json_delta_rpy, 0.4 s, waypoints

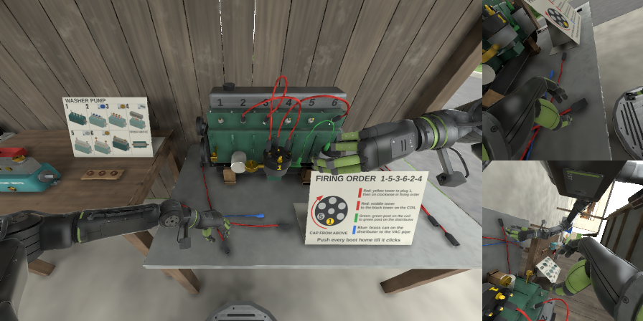R 387 -195 446, 64 58 -51, -67 74 1, 68, tips 15 5 124, 24 88 125, 6 88 125, -10 40 66, -22 39 60. L 372 83 60, -12 -14 -98, -45 89 -7, 32, tips 15 -23 124, 24 -70 126, 6 -70 125, -10 -41 66, -22 -39 59. Base. Head 0 41. Camera 106 -1 677, 75 0 -66, 0 -100 0

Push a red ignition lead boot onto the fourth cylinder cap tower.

{"right": {"position": {"x": -0.2, "y": 0.0, "z": 0.1}, "rotation": {"roll": 0.0, "pitch": -0.1, "yaw": 0.0}, "thumb": {"thumb_x": 0.1, "thumb_y": 0.1, "thumb_z": 0.0}, "index": {"index_x": -0.1, "index_y": 0.5, "index_z": -0.4}, "middle": {"middle_x": -0.2, "middle_y": -0.1, "middle_z": 0.1}, "ring": {"ring_x": 0.0, "ring_y": 0.1, "ring_z": 0.1}, "little": {"little_x": 0.2, "little_y": 0.0, "little_z": 0.0}}, "left": {"position": {"x": -0.8, "y": -0.9, "z": -6.0}, "rotation": {"roll": 1.0, "pitch": 3.1, "yaw": 0.9}, "thumb": {"thumb_x": 0.0, "thumb_y": 0.1, "thumb_z": 0.1}, "index": {"index_x": 0.0, "index_y": 0.8, "index_z": -0.5}, "middle": {"middle_x": 0.0, "middle_y": 0.4, "middle_z": -0.5}, "ring": {"ring_x": 0.0, "ring_y": -0.1, "ring_z": -0.2}, "little": {"little_x": 0.1, "little_y": -0.5, "little_z": -0.3}}, "base": {"forward": 0.1, "left": -0.2, "turn_left": 0.0}}
